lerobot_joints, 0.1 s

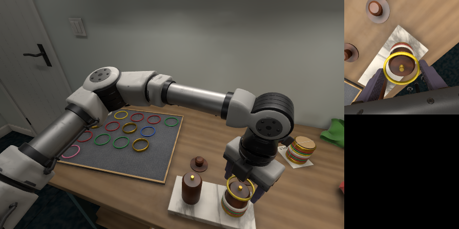R joints 3 105 87 96 75 92 -66, 563 -411 132, 1 0 -100, -55 -83 -1, 67. Torso joints 581. Base. Camera 285 -335 538, 75 29 -60, 34 -94 -2
{"j1.pos": 2.7, "j2.pos": 104.7, "j3.pos": 86.5, "j4.pos": 95.8, "j5.pos": 75.3, "j6.pos": 92.1, "j7.pos": -65.7, "grip.pos": 61, "t1.pos": 581.0, "forward.pos": 0.0, "left.pos": 0.0, "turn_left.pos": 0.0}

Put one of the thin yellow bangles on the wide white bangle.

{"j1.pos": 2.5, "j2.pos": 102.6, "j3.pos": 88.9, "j4.pos": 97.3, "j5.pos": 77.7, "j6.pos": 89.6, "j7.pos": -66.4, "grip.pos": 55, "t1.pos": 581.0, "forward.pos": 0.1, "left.pos": 0.0, "turn_left.pos": 0.0}
